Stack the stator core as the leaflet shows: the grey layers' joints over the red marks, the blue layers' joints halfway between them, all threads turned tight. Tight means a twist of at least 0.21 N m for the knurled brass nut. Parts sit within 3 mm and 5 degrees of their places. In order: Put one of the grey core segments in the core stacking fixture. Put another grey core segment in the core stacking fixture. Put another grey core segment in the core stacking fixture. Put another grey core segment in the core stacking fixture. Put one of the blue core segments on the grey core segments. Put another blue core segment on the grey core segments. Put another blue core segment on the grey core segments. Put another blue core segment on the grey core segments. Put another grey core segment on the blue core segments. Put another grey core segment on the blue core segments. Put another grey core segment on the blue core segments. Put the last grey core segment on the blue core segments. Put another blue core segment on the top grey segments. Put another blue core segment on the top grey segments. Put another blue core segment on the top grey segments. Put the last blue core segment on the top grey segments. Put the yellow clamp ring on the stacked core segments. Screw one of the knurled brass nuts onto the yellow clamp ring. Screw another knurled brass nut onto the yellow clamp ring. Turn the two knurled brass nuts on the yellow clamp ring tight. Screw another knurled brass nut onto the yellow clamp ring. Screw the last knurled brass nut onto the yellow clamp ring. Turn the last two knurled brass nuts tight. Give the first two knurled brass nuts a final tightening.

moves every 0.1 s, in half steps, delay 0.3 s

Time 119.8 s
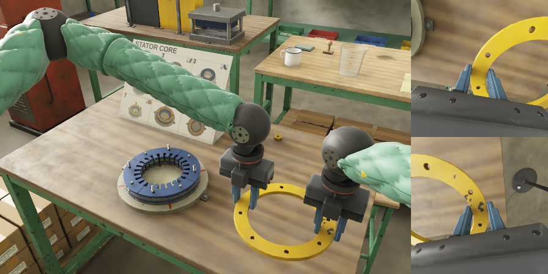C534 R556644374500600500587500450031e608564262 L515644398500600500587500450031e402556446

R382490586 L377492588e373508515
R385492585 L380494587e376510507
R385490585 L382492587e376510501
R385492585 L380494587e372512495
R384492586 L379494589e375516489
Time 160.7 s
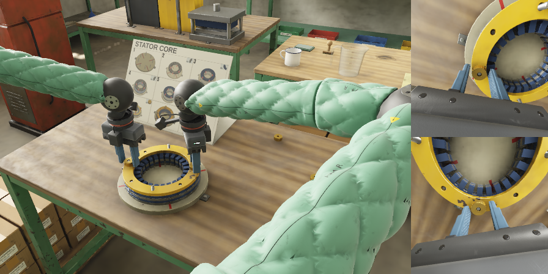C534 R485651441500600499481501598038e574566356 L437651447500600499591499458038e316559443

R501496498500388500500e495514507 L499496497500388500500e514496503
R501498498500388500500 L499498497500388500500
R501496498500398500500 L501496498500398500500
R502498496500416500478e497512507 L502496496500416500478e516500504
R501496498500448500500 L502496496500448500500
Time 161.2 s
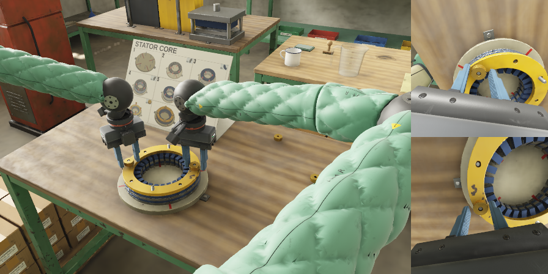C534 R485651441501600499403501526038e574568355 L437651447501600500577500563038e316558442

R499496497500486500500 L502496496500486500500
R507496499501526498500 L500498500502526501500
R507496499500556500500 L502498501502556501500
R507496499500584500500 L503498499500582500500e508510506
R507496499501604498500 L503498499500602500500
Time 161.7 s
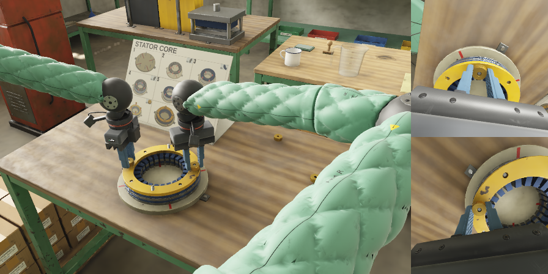C534 R484651440501600499406501466026e574569356 L437651447501600500528500596026e316556442

R507496499501612498500e492494508 L503498499500612500500e508510506
R505496498501618498500 L503498499500618500500
R505496498501616498500 L503498499500616500500e508510506
R505496498501616498500 L503498499500616500500
R504496500498616499500e492494508 L501498498500614500500e507510505
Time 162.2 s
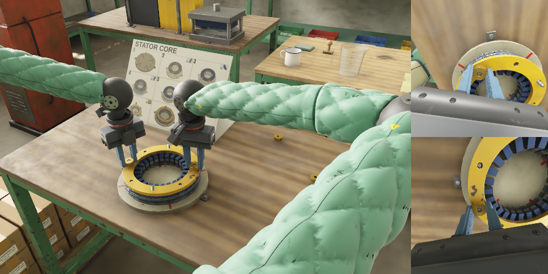C534 R485651440500600499404500529025e574568355 L437651447500600499579500561025e316558443

R504496500498616499500 L501498498501614498500
R504496500501616498500 L501498498500614500500e507510505
R504496500501616498500 L501498498500614500500
R504496500499616497500e490492509 L501498498500614500500e507508505
R504496502499618497500 L501498498500616500500
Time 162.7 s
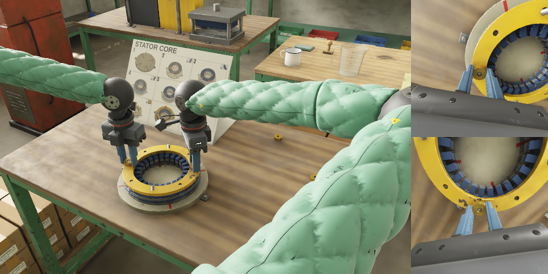C534 R485651440499600499485501599025e574566355 L437651447500600499589500454025e316559443

R504496502501618498500e490490509 L500498500500614500500e507508505
R506496502501616498500 L500498500500614500500
R506496502501614498500e491490507 L500498500500612500500e507508505
R505496504501602498500 L499498502500598500500
R501498498500482500500 L501498498500482500500
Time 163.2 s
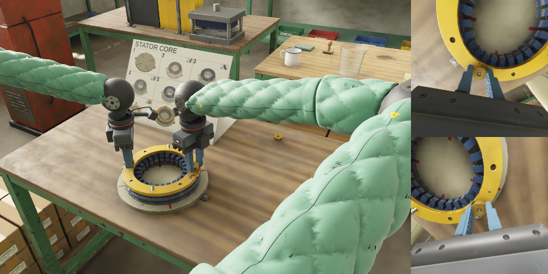C534 R485651440499600499569501572025e573562355 L437651447499600500516500401025e316561443

hold
hold
hold
hold
R501498498502514501500 L501498498502512501500
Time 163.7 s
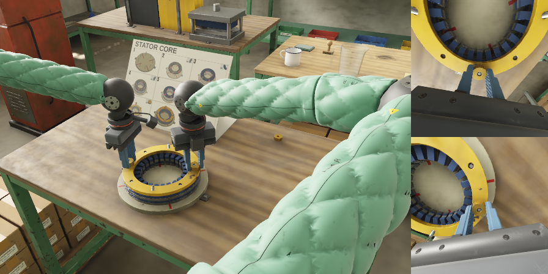C534 R485651440499600499595501530025e573561355 L437651446500600500467500406025e316562443

R501498498503528499500 L501498498502526501500e511500505
R503498499501536498500 L501498498502532501500
R503498499501534498500 L501498498502532501500
R503498499501522498500 L501498498501522498500
hold
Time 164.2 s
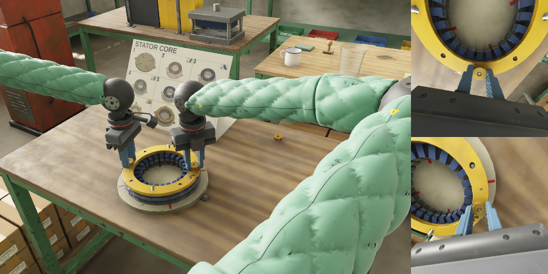C534 R485651440499600500595501530025e573561355 L437651446500600500466500406025e316562443

hold
R503498499501522498500 L501498498502518501500
R503498499501542498500e489496511 L501498498502534501500
R503498499501550498500 L503498499502542501500
R503498499501546498500 L502498501502540501500e511500505
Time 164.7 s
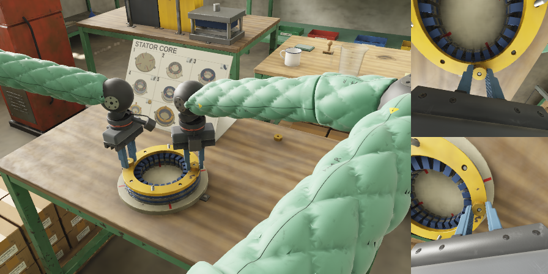C534 R485651440499600500599501516025e573561355 L437651446500600500453500412025e315562443

R503498499499532497500 L502498501502526501500
hold
hold
R503498499501504498500 L501498498500500500500
hold
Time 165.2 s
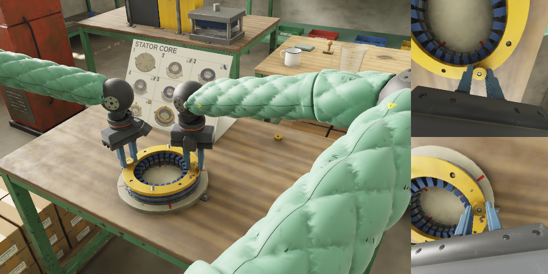C534 R485651440500600500598500482025e572559356 L437651446500600500430500429025e316562443

hold
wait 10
R503498499501502498519 L501496498500500500519
hold
hold
hold
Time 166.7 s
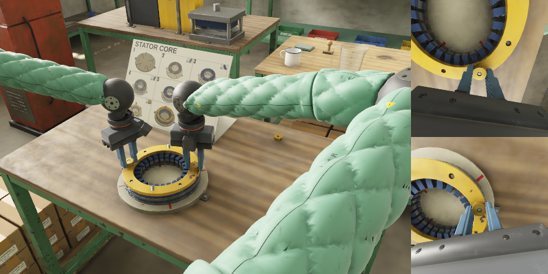C534 R485651440500600500598500481025e572559356 L437651446500600500430500429025e316562443

R502496496500500500500
hold
R500494496 L502492496503502499500
R499488497 L501480498503504499500
R501476498 L501460498
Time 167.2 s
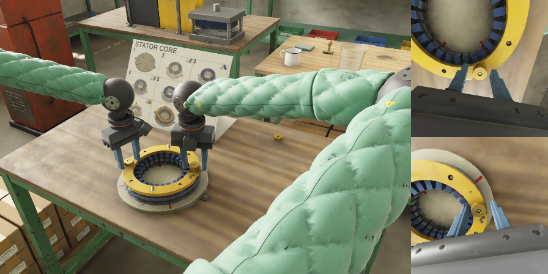C534 R485651440501600500598499480044e572558356 L437651447500600500430499429044e316562443

R502460496 L501436498
R503458497 L502432496e502478496
R505470498502496501500 L499452497e505482498
R518484499502488501500 L492476503
R539494499500476500500 L481492509498500499500
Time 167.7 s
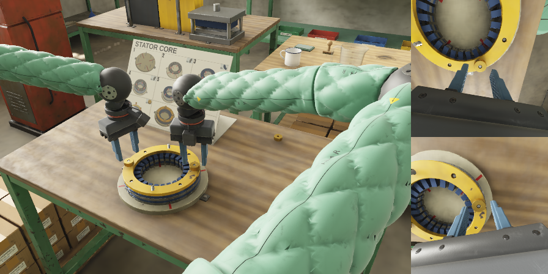C534 R485646440501600500598499480044e572556355 L437642447500600501429501430044e314559442

R567498500500462500500 L466496519
R598498497500442500500 L447498528
R622498498500428500500e548524446 L437498532e455514479
R634496499500420500500e548524442 L431496536
R641496500500416500500e546528441 L428496539
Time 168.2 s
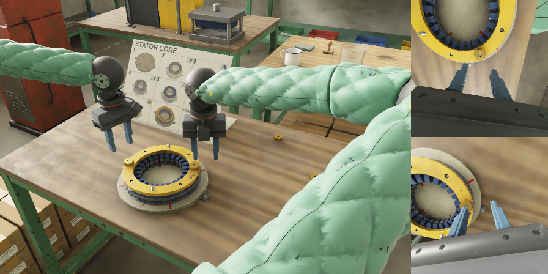C534 R495643440500600500600500502044e576556350 L432638450501600500429501430044e309558440

R641498500500414500500e540528445 L425498540
R638502501500416500500 L428498539
R638508501501416498500 L429498540
R636518500501416498500 L430500538
R632532500500420500500e520538473 L431504536e468516478
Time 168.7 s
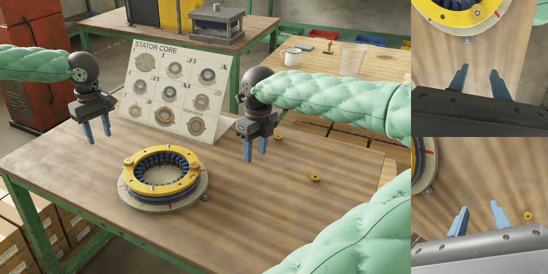C534 R530643441500600500573500569044e589561333 L413638460501600500429501430044e293561431

R624542499500426500500e513538484 L436506534e470510479
R600546498500440500500e507536494 L450508527
R574542498503454499500 L461508521
R544526499503472499500 L478504512
R520512498501486498500 L490500504
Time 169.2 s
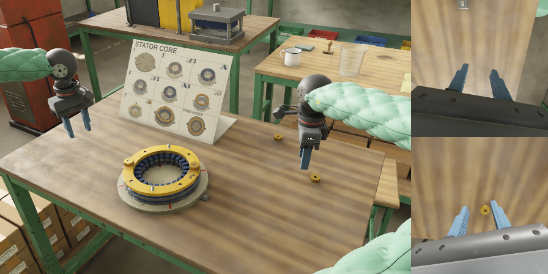C534 R564651441499600500511500599044e597569321 L396639470501600500429501430044e280566423

R507502499
hold
hold
hold
hold
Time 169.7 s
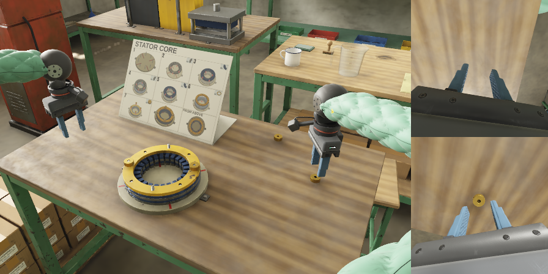C534 R572656441500600501493499600044e598573319 L391641473501600500429501430044e276568420

hold
R498498499
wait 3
R500504496
R499510493
R499518493
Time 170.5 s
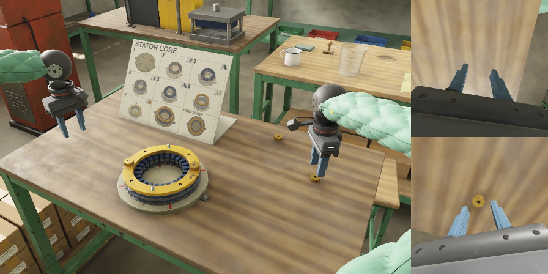C534 R572656442500600501493499600044e598573319 L391641473501600500429501430044e277568421

R500520496
R499522497
R501520498
R501518498
R502514496
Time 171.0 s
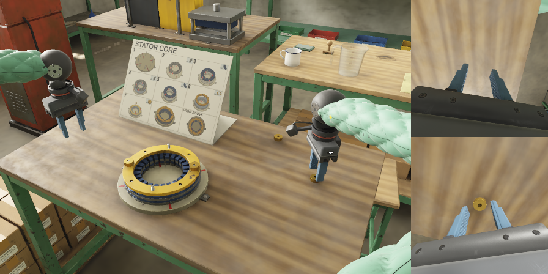C534 R571661441500600500493500600044e598575319 L391641473501600500429501430044e277568421

R502510496
R502506496
R501502498
hold
R499498497500500500472
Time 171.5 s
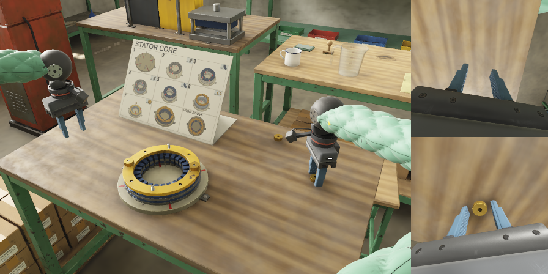C534 R572665441500600500493500600044e598577320 L391641473501600500429501430044e277568421

hold
hold
hold
hold
hold
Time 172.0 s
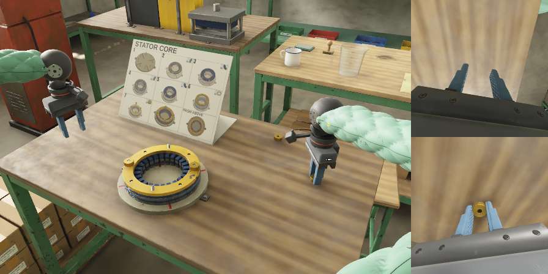C534 R571666441500600500493500600025e598577320 L391641473501600500429501430044e276568420

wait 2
R501488498
R501474498
R501442498e494476508
R500416496498498499500
R494404498498496499500
R484412502500492500500
R462440508500482500500
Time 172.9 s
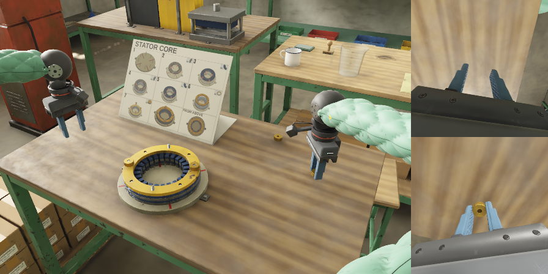C534 R571661441500600500493500600025e598575320 L391641473501600500429500430044e276568420

R436470515500468500500
R402490522500452500500e470496561 L501498498
R378496528499438502500e462500575
R362496530500432500500e457506584
R351498531500426500500e447506593
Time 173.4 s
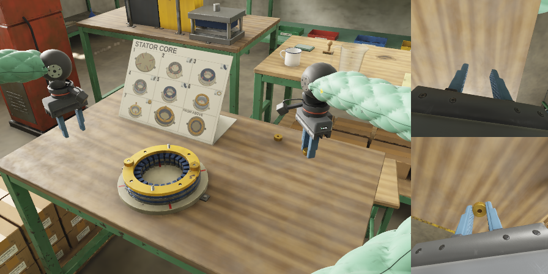C534 R561643444500600500475500597025e596568321 L391641473501600500429501430044e276568420

R353496532500426500500e443506591
R350496533499426502500e434510598
R350494533499426502500e430512597
R353500532500426500500e424514596
R353500532502426501500e417514596
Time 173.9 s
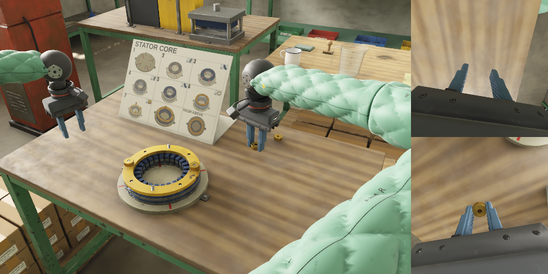C534 R525643452501600500423501563025e586566340 L391641473501600500429500430044e277568421

R350502533502426501500
R357504532502430501500
R372506527500436500500
R394508521499446502500
R424508516502462501500
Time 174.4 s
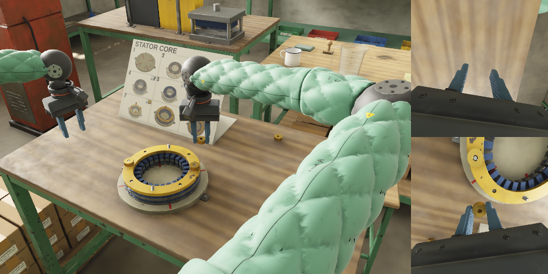C534 R486644462501600500400501502025e567567363 L391641473501600500429501430044e277567421

R455502510502476501500
R480498502502488501500
R494496498
hold
hold
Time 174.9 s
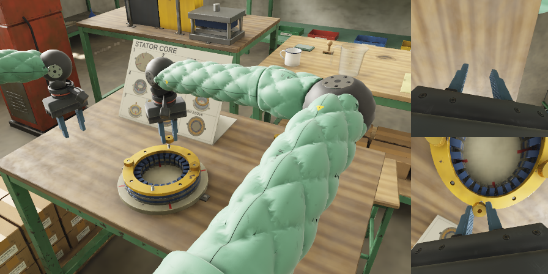C534 R465646467501600500406501466025e552571376 L391641473501600500429501430044e277567421

hold
R501498498
R501500498
R502502496
R500506496
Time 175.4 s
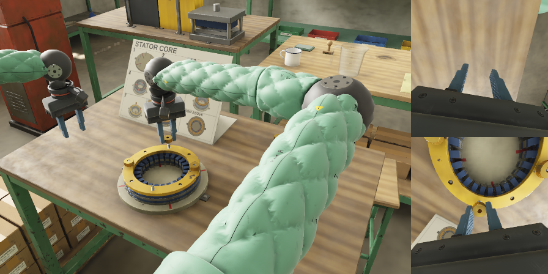C534 R464646467500600500406500465025e551571377 L391641473501600500429501430044e277567421

R500508496e487510510
R501510498
R501508498
R501512498
R501510498
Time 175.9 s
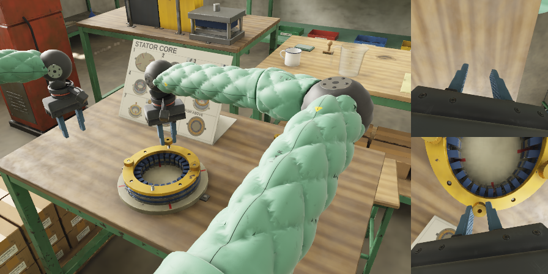C534 R464648467500600500406500465025e551572377 L391641473501600500429501430044e277567421

hold
hold
R502496496500500500500
hold
hold
hold
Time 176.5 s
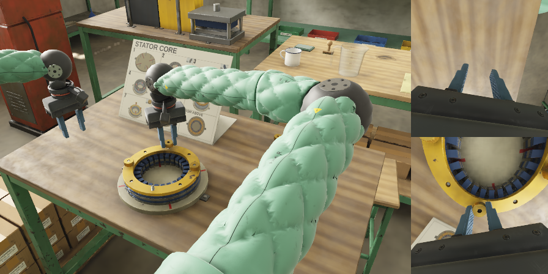C534 R464650467500600500406500465025e551573377 L391641473501600500429501430044e277567421

R499496497500500500519
hold
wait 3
R502494496 L502496496502498501500
R501488498502500501500 L505496498502494501500
R501476498 L515494495499480502500
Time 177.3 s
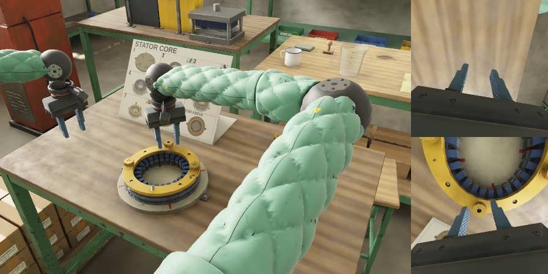C534 R464650467500600499406500465044e551573377 L391641473501600500429501430044e277567421

R501464498 L526492495499462502500
R504464500 L544492494500438500500
R506476500 L558492491500416500500e555484540
R518488503500504500500 L568492491500402500500e564478544
R536494508500510500500 L570492492500398500500e567478543
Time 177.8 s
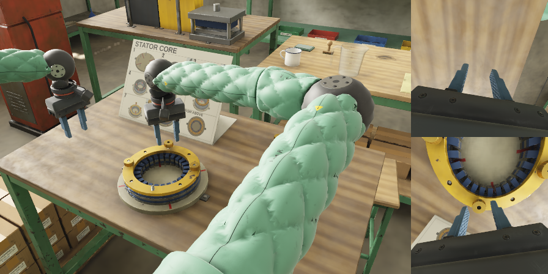C534 R464647467500600500406500465044e551571376 L393640473500600500436500423044e279567423

R553496513500514500500 L568494491500398500500e566484540
R574494520502518501500 L571494490500396500500e572482541
R591498525502522501500 L571496490500396500500e568488539
R607498529500526500500 L571496490500394500500e569490537
R613496531500528500500 L573498491501392498500e576484536
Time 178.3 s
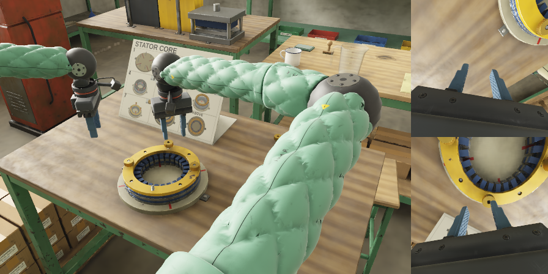C534 R470643469500600500404500471044e554569375 L410639472499600500518500402044e293561431

R619496532500530500500 L573502491500392500500
R619496532501528498500 L573500491500392500500
R618496534501528498500 L573502491500392500500e580490531
R618498534501530498500 L571504490503392499500e579490528
R614502532500530500500 L571506490502394501500e578490526
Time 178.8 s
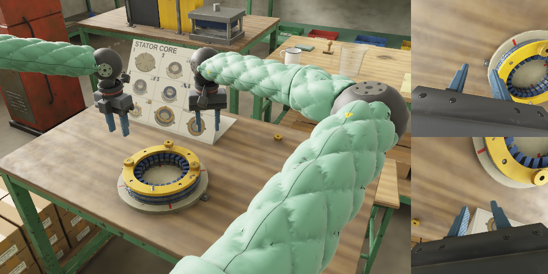C534 R497643477500600500400500493044e562571368 L429640470499600499591500458044e309556439

R619510532500530500500 L573506491501392498500e587494525
R616520533503528499500 L572506493501394498500e584492522
R614534532503528499500 L570506492501396498500e583494519
R609542530501526498500 L567506491500402500500e584496517
R586544522501520498500 L553504492500420500500e568500513
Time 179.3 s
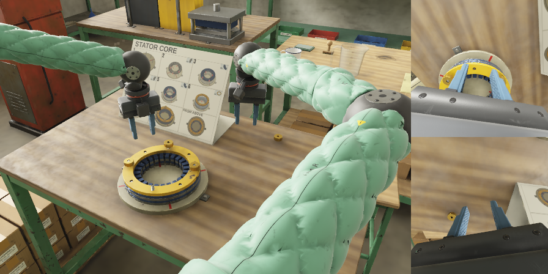C534 R528644487500600499402500520044e565573365 L448642468500600499586501551044e328552445

R560538516501516498500 L537502494500442500500e552504511
R534522507 L519500495501466498500
R513506501503504499500 L508498497501484498500
R503500499
hold
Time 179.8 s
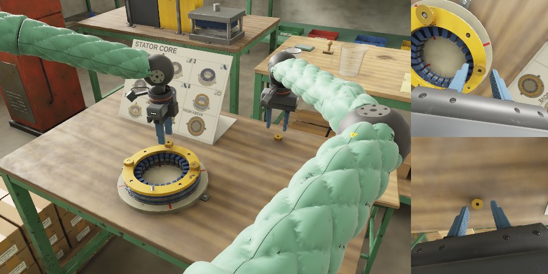C534 R553655494500600500408500540044e563581368 L463644467500600499526501596044e343548448

hold
hold
hold
hold
R500496496
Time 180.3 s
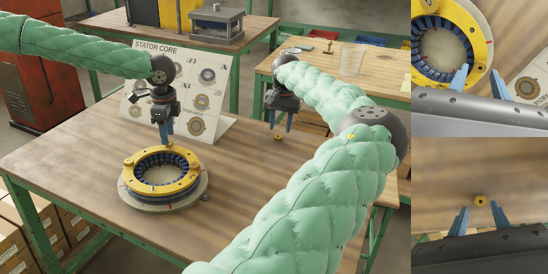C534 R555656495500600501409500541044e563581368 L464644467501600500519500598044e344548448

L499496497
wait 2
R499504497 L501504498
R496510498 L500510500501500503500
R496518498 L500518500
R499520497499500502500 L501522498
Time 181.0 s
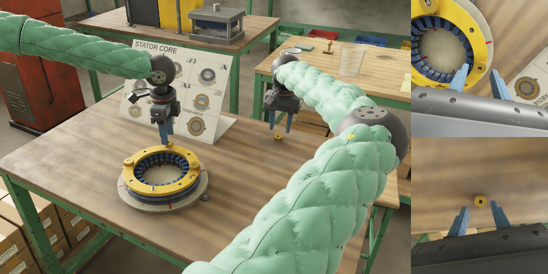C534 R555657495500600501409500541044e563581368 L464644467501600500519500598044e344548448

R500520496 L500520496
R499518497 L500510496
R499516497 L499502497
R502514496
R502510496
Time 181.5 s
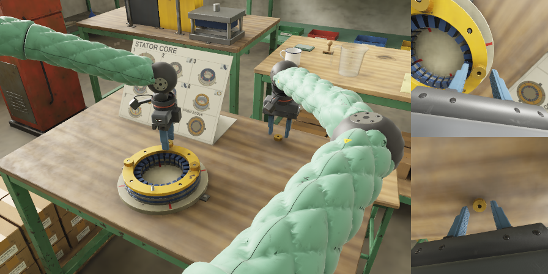C534 R554662495499600500409500541044e562584369 L464649467500600500519500598044e345551449

R502506496
hold
hold
R499496497500500500472 L502496496502500501472
hold
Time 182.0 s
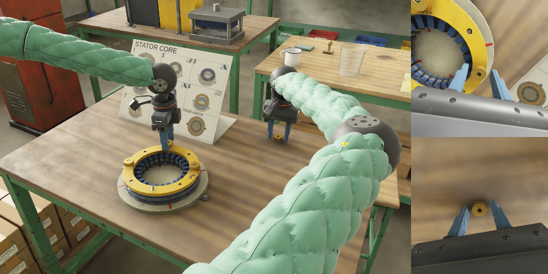C534 R554666495500600500409500541044e562587369 L463650467500600500519500598044e345551449

hold
R502498496
hold
hold
hold
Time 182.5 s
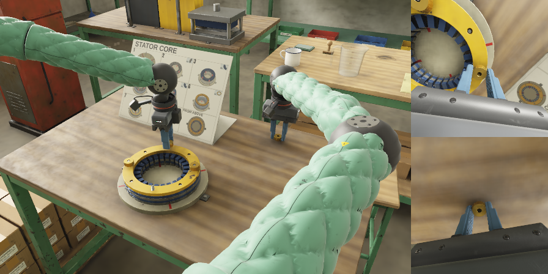C534 R554666495500600500409500541025e562586369 L464650467499600501519500598027e345551449

hold
R502488496
R502474496
R499442497
R497416497
R494402493501498498500
R488410487498496499500
R470440473498490499500e496474500
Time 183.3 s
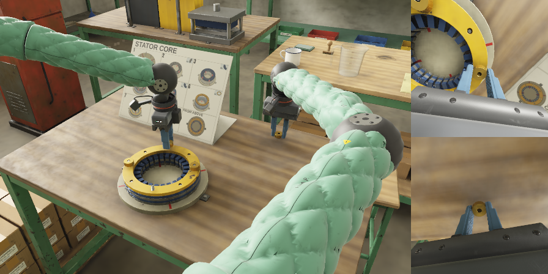C534 R554661495500600500409500541025e563584368 L464650467499600500519500598027e345551449

R448470457500484500500
R424488438500476500500
R404494424499470502500
R390496411499466502500
R387496408499466502500
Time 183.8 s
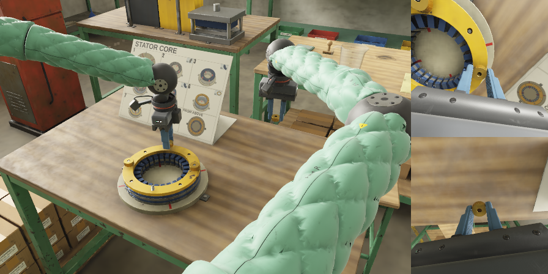C534 R548643490501600500406501535025e567573364 L464650467499600500520500598027e345551449

R382496404499464502500e512496487
R380498403497462501500
R379498405497462501500
R383498406499462502500
R379498405499462502500e491502511
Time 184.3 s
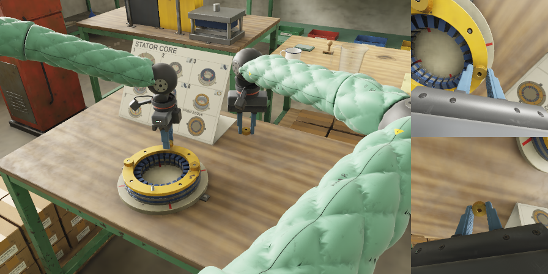C534 R521643469501600501400501507025e575570355 L464650467499600501519500598026e345551449

R381498405500464500500
R381500405500464500500
R382504404499462502500
R387508408497464501500e471508533
R394508415497468501500e468508536
